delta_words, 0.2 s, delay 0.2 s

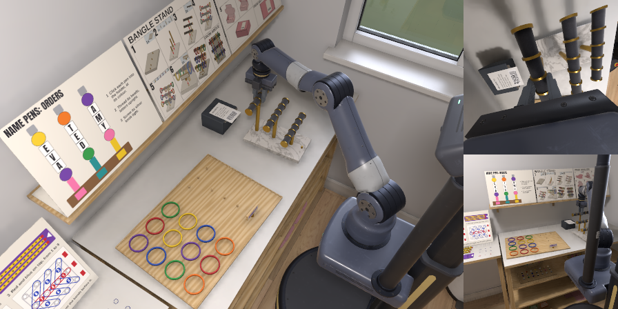R 112 1074 1177, 0 100 0, 88 1 -48, 25. Base. Camera 2078, 0 77 64, 100 0 0

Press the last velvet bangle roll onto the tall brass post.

R down 3 near 1 close 24 B500500500
